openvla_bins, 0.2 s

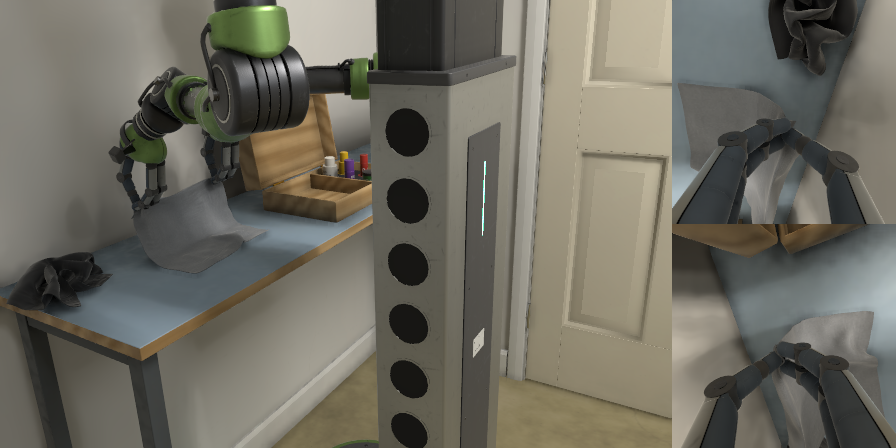R -252 -103 1325, -15 86 48, 73 43 -53, 0, tips 0 -10 145, 12 1 145, -12 2 147. L -367 -41 1160, -19 88 43, -89 -34 31, 0, tips 0 6 145, 12 -1 145, -12 -5 147. Base. Camera 443, -4 -94 -33

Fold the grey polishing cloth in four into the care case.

130 133 128 130 127 130 0 128 128 128 128 128 128 128 128 128 131 134 127 130 128 132 0 128 128 128 128 128 128 128 128 128 128 128 128
